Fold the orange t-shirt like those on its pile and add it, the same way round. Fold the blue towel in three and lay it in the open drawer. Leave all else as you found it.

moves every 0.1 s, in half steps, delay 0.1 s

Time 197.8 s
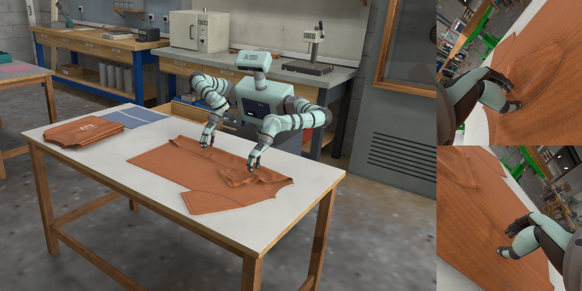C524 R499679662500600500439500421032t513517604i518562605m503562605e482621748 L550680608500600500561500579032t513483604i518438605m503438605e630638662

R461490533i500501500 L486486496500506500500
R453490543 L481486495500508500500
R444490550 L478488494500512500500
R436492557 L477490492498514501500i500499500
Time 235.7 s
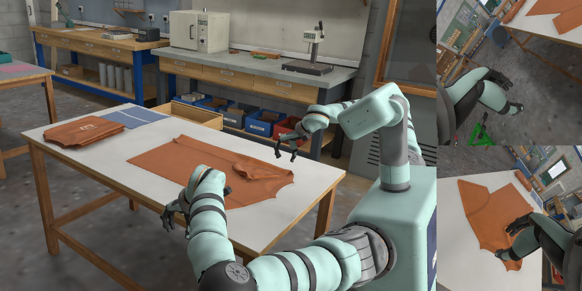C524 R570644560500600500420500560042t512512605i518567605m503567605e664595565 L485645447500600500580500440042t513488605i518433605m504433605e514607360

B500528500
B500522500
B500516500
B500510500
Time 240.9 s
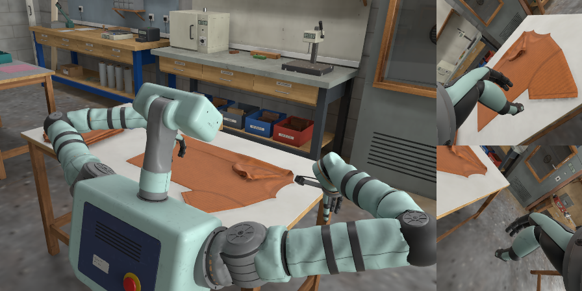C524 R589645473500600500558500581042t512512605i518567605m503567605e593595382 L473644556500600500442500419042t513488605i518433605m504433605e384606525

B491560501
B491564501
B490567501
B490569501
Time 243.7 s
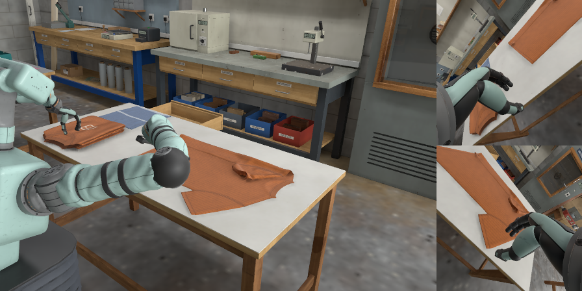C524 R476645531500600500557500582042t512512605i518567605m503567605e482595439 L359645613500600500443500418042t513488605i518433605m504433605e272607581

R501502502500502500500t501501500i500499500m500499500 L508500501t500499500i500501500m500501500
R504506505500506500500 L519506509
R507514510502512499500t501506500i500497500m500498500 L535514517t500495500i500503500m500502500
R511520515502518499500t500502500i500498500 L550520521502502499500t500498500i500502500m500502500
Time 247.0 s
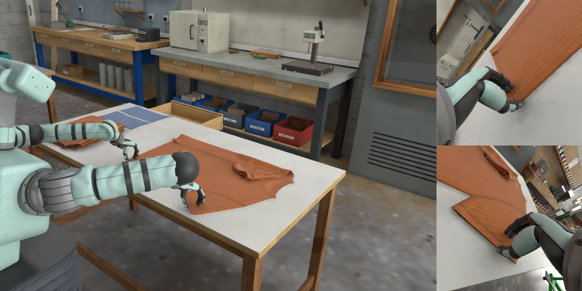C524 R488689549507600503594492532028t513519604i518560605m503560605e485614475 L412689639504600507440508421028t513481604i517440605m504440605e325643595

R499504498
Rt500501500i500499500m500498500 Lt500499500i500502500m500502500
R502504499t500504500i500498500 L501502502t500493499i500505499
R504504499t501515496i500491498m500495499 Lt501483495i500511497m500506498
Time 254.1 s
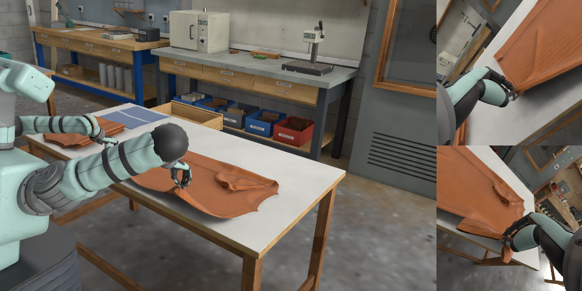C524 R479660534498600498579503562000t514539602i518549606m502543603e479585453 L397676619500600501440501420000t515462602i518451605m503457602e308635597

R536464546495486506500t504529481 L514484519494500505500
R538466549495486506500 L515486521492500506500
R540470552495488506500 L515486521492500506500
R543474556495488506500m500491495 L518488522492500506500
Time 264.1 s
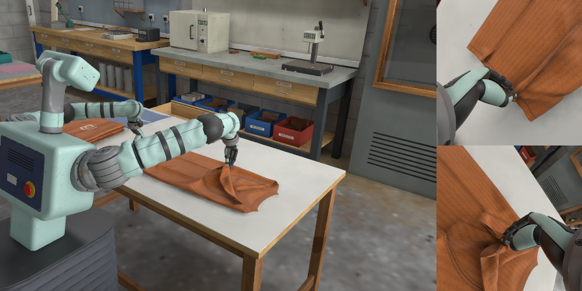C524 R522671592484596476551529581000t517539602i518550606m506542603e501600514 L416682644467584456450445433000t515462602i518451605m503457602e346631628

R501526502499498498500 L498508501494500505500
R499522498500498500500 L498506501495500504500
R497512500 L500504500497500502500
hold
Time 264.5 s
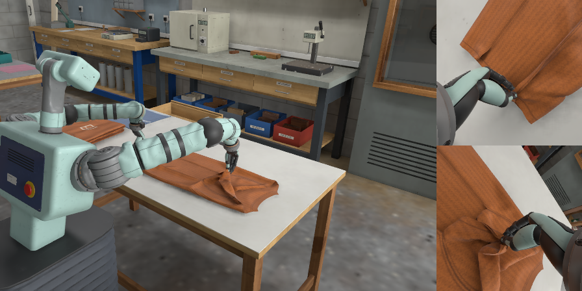C524 R523677593485596475550530581000t517539602i518549606m506542603e501604516 L416684645464580452452440436000t515462602i518451605m503457602e349632627

L498496497
hold
hold
hold
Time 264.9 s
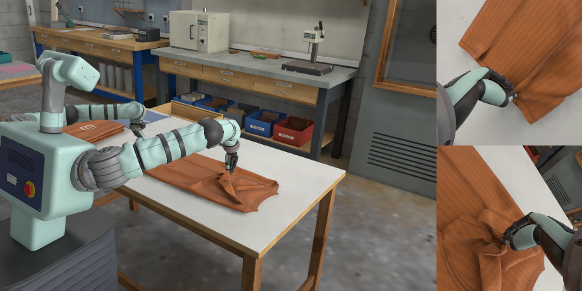C524 R523678593485596475550529582000t517539602i518550606m506542603e501605516 L416685645464580452452439437000t515462602i518451605m503457602e350633627

R498494497
hold
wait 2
R500498493
R502500489
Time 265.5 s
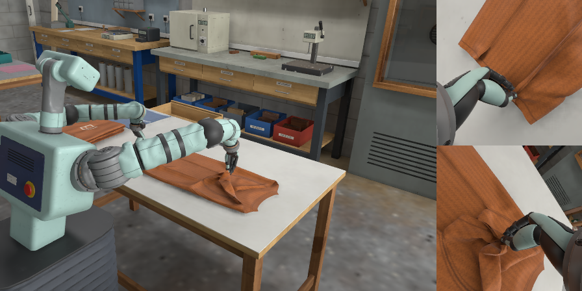C524 R523677593485596475550529582000t517539602i518550606m506542603e501604516 L416685645464580452452439437000t515462602i518451605m503457602e350633627

R502502486e500500503
R502500486 Lt503472483
R503498490t499521488i498479490m498495497 Lt501479489i499520491m501504498
Rt497505498i499490496m498501500 Lt499495498i500509497m501498501
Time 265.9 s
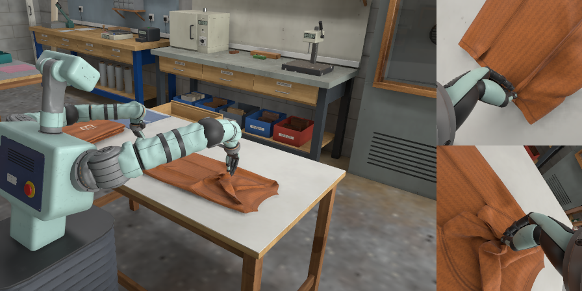C524 R523678591485596475550529582000t517539602i518550606m506542603e501603515 L416685645464580452452439437000t515462602i518451605m503457602e350633627

Rt496492502i499499499m498506502 L499496498t498507502i500501500m501494503
R498496497t495490502i499500499m499508502 Lt498508502m501493503
Rt495489502m499508502 Lt497509502m500494502
Rm499506501 Lt498507501i500498500m500495501
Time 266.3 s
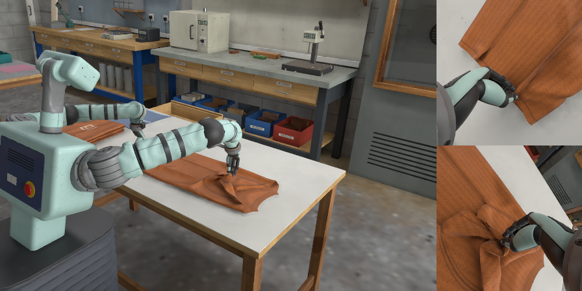C524 R524678591485596475550529582002t515534604i518549605m504546605e502603514 L416685645464580452452439437002t514467604i518451605m504453605e350632627

R499494498t499495500i500504500m499505500 L499494498t499505500i500496500m500496500
Rt500498500i500503500m500502500 Lt500502500i500497500m500498500
R499494498t501495500i500507500m500505500 L499492498t500504500i500494500m500495500
R498492497t501498500i500503500m500502500 L500490500t500502500i500497500m500498500
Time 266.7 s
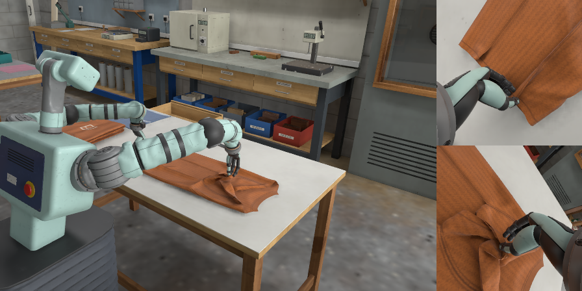C524 R524678590485596475550529582014t512526604i518552605m503553605e502603514 L416684645464580452452439437013t512474604i518449605m504448606e350632627

R498490497t501493500i500507500m500507500 L498490501t500507500i500493500m500493500
R498490497t500494500i500506500 L497488500
R496486495502500499500i500505500 L498482497503500498500
R495480494503502498500 L499476496508500494500t500501500m500499500
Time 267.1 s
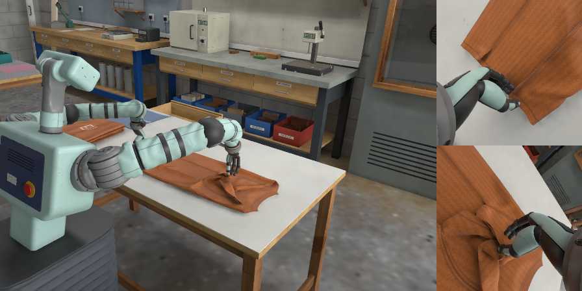C524 R524677590485596475550529582026t513521605i518558605m503559605e502603514 L416683645464580452452439437024t512479604i518442605m504442606e350631627

R492470489506502495500 L498466494515500489500t500501500i500499500m500499500
R491460484508504494500 L499458491519500486500
R487452482511506492500 L499452491523500481500
R486450481513506491500 L499448491525500480500i500499500
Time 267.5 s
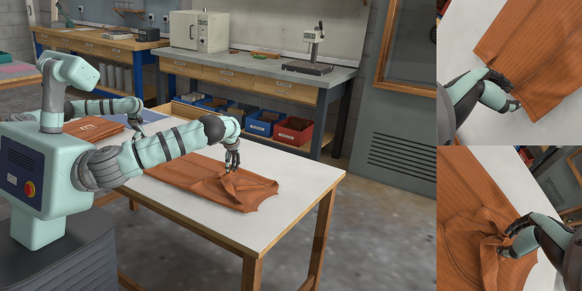C524 R523671588487597480552524582030t512518605i518561605m503560605e502598509 L417676645470587460448450431028t512481604i518440605m504440606e345628628

R486450481511506492500 L499448491525500480500
R487452482511506492500 L500448490525500480500
R488456484511506492500 L501454492523500481500
R489462485510504493500 L500460493520500483500t501501500
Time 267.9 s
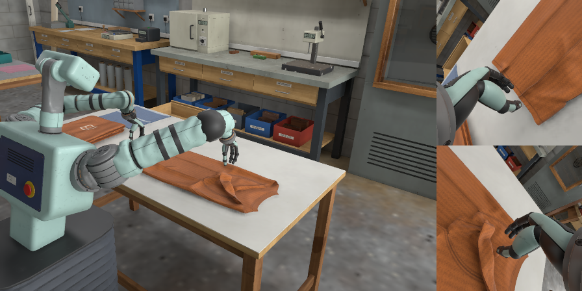C524 R521661585493599490558512581030t512518605i518561605m503560605e502592499 L417666644484596479442474423029t512481604i518440605m504440606e336624629

R492472489508504497500 L498470494516500488500
R494482492504502499500 L499482496510500493500
R496490495502500499500 L499490498505500496500
hold
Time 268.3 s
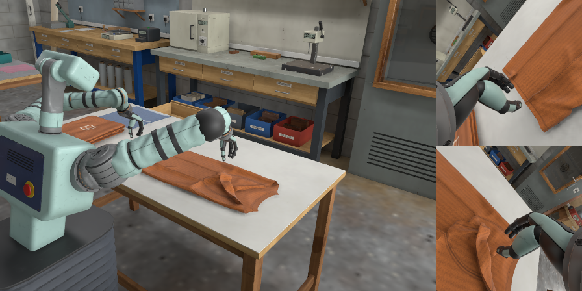C524 R520655583497600496560505580030t512518605i518561605m503560605e502589494 L418660643493599491440489420030t513482604i518440605m504440606e332622628

hold
hold
B500498500
B501493500
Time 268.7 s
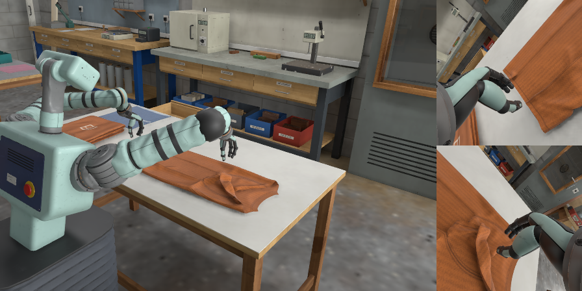C524 R520655583497600496560505580030t512518605i518561605m503560605e502589494 L418659643494599492440490420030t513482604i518440605m504440606e332622628

B503485499
B504477499
B505469499
B507462498
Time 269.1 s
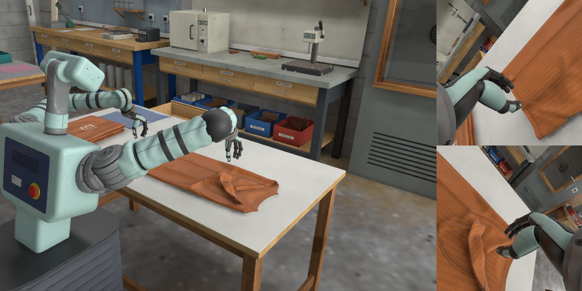C524 R526655579497600496560505580030t512518605i518561605m503560605e508589491 L425660640494599492440490421030t513482604i518440605m504440606e338622626

B508455497
B509449497
B509444498
B510440498
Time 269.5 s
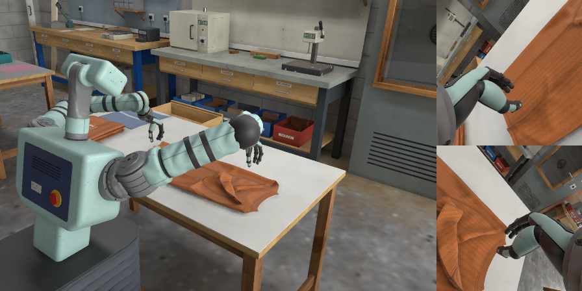C524 R546655569497600496561505579030t512518605i518561605m503560605e525589481 L445660630494599492439490421030t513482604i518440605m504440606e356622618

R499496496 B511436497
B511434496
B511432496
B512431497
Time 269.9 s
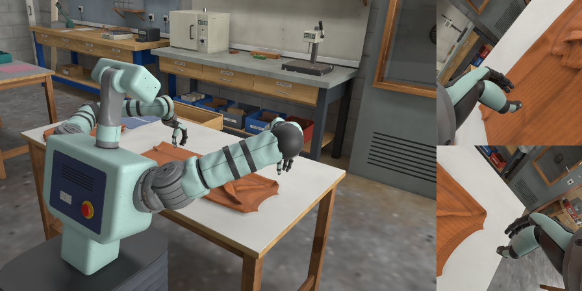C524 R573655555497600496561505579030t512518605i518561605m503560605e550589468 L473660617494599492439490422030t513482604i518440605m504440606e383622606

B512431497
B511432497
B511435497
B511438497
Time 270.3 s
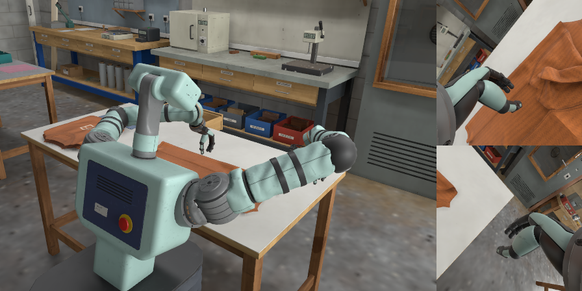C524 R602655540497600496562505578030t512518605i518561605m503560605e578589453 L502660603493599492438490422030t513482604i518440605m504440606e411622592

B510442497
B509447497
B508453498
B507459498
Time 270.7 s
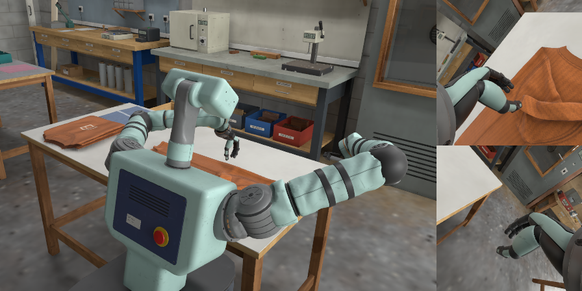C524 R625655527497600496563505578030t512518605i518561605m503560605e601589440 L526659591493599492437490423030t513482604i518440605m504440606e436622581

B506465498
B505473499
B503481499
B502489499
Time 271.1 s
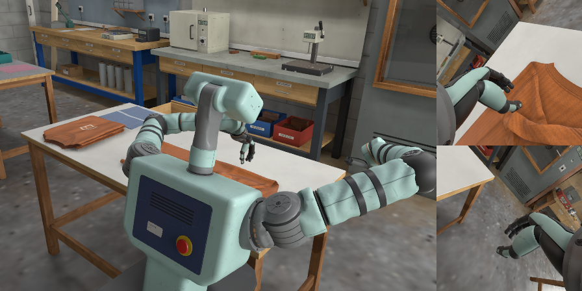C524 R638655520496600496563505577030t512518605i518561605m503560605e615589432 L539659584493599493437490423030t513482604i518440605m504440606e451622574

hold
hold
hold
hold
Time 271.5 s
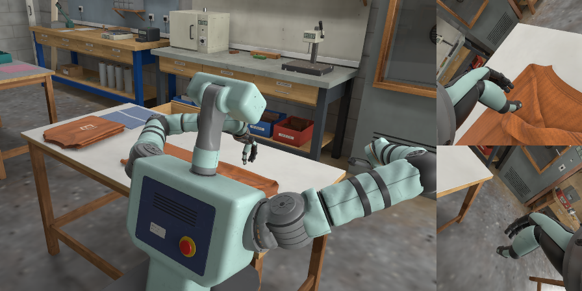C524 R639655519497600496563505577030t512518605i518561605m503560605e618589430 L540660584493599492437490423030t513482604i518440605m504440606e453622572

hold
E504502
E521510
E543521
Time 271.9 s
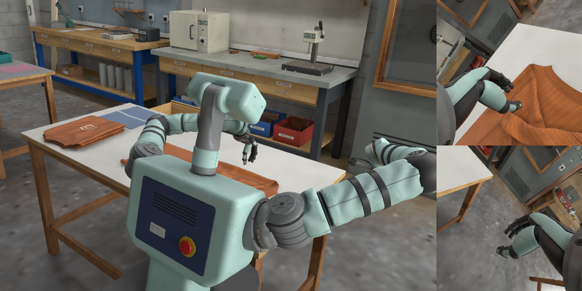C524 R639655519497600496563505577030t512518605i518561605m503560605e618589430 L540659583493599492437490423030t513482604i518440605m504440606e454622572

E557527
E550524
hold
hold
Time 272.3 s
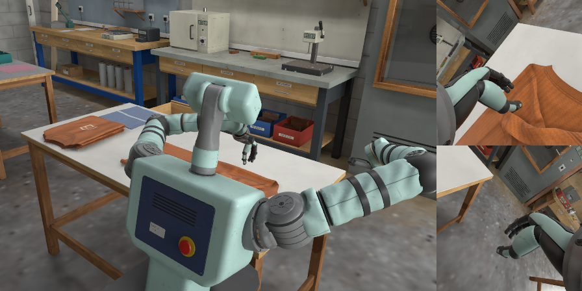C524 R639655519497600496563505577030t512518605i518561605m503560605e618589430 L540659584493599492437490423030t513482604i518440605m504440606e454622573

hold
hold
hold
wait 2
L492498497501504497500t500498500i500502500m500502500
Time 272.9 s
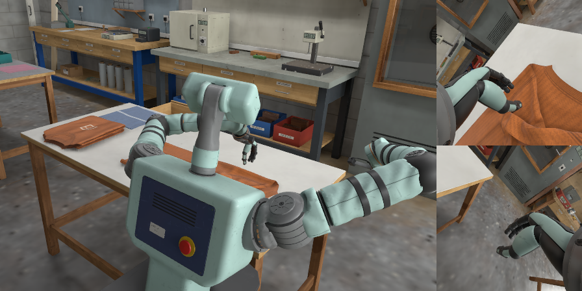C524 R639655519497600496563505577030t512518605i518561605m503560605e618589431 L540659584493599492437490423030t513482604i518440605m504440606e454622573

L487500495503506497500t500492499i500505499m500504499
L477504493504512494500t500498500i500501500m500501500
L468508492505518491500t500490498i500507499m500504499
L458512490508522488500t500500501i500500501m500502500
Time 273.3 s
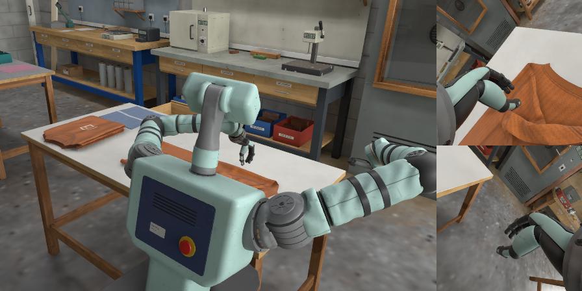C524 R639655519497600496563505577030t512518605i518561605m503560605e618589430 L537661583496600495431494428023t513478604i518442605m504442605e449623572

L453514488509524485500t500496499i500503499m500502499
L449516488508528483500t501486496i500509497m500506498
L446518487508530483500t500499500i500503500m500503500
L446520487509530485500t500496499i500503500m500501500
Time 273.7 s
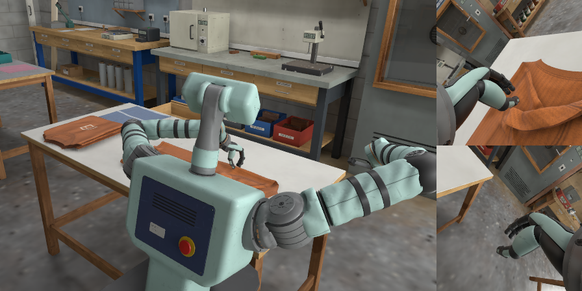C524 R639655519497600496563505577030t512518605i518561605m503560605e618589430 L527664580508600502418507443008t513469602i518449603m504447604e432626569

L448522486509530485500t499506502i500496502m500499501
L450524487508530483500i500498500
L453524488509528485500t501494499i500505499m500503500
L458522490508524488500t500501501i500501501m500501501
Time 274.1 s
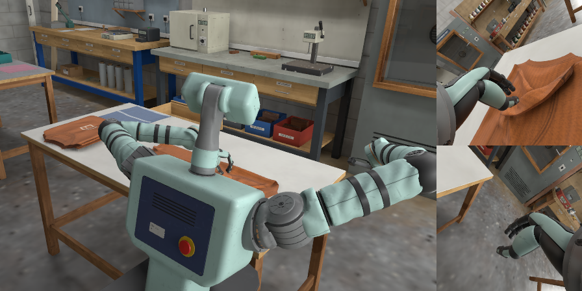C524 R639655519497600496563505577030t512518605i518561605m503560605e618589431 L516670578520598506409521464013t513472604i518447605m504446605e415623560

L465522491506520489500t500498501i500502501m500504501
L475522494503514492500i500502501m500504500
L485522496502508495500t501492498i500506498m500504499
L492524497t500499500i500502500m500502500
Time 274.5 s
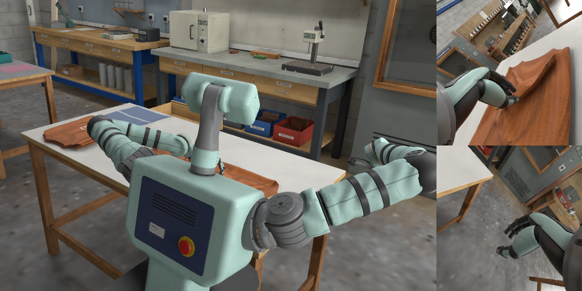C524 R639655519497600496563505577030t512518605i518561605m503560605e618589431 L510675577528596507407529477006t513470604i518451606m504451605e407618555

L497526497t500492497i500505498m500503499
L500526496t499503501i500499501m500501500
L501528497
L499528498
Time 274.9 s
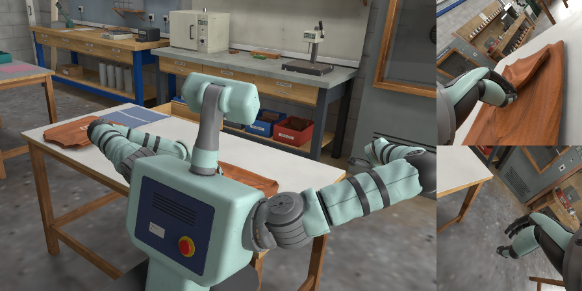C524 R639655519497600496563505577030t512518605i518561605m503560605e618589431 L509682576529595507407530478000t513466603i518454605m504453605e407622555

L498524496
L498518496
L499512498t500503500i500497500m500497500
L502502499m500496500
